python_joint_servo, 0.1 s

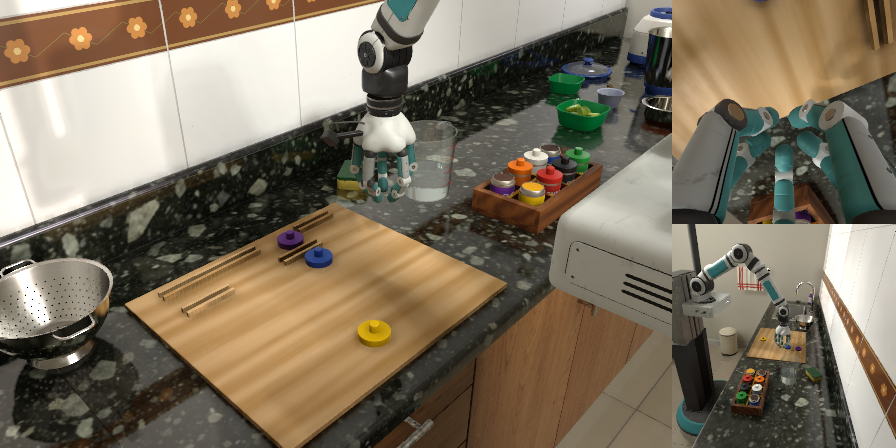R joints 7 47 96 -1 36 73, 614 -73 964, 0 -1 -100, 17 -98 1, 26, tips 0 -21 147, 20 -6 147, 12 17 147, -12 17 146, -20 -6 147. Torso joints 842. Base. Camera -30 664 1463, 63 -60 -50, -70 -71 -3
arm.servo_j([0.131, 0.828, 1.683, -0.010, 0.627, 1.274])
arm.gripper.move(0.026)
arm.move_thumb(0.000, -0.021, 0.147)
arm.move_index(0.020, -0.006, 0.147)
arm.move_middle(0.012, 0.017, 0.147)
arm.move_ring(-0.012, 0.017, 0.146)
arm.move_little(-0.020, -0.006, 0.147)
torso.move(0.842)
base.move(0.000, 0.000, 0.000)

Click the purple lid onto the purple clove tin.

arm.servo_j([0.042, 0.910, 1.540, -0.001, 0.684, 1.355])
arm.move_thumb(0.000, -0.022, 0.147)
